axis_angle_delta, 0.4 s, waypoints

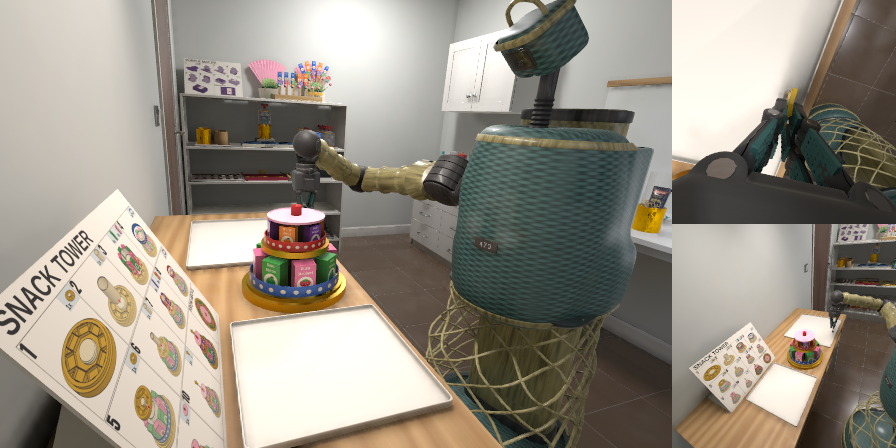R 393 -528 83, 0 0 -100, -95 30 0, 6. Camera 1007 442 400, -58 -76 -29, -80 60 5

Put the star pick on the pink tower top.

position: 0.0 -0.1 1.1; rotation: -0.65 -0.76 0.00 0.1; gripper: 0.7
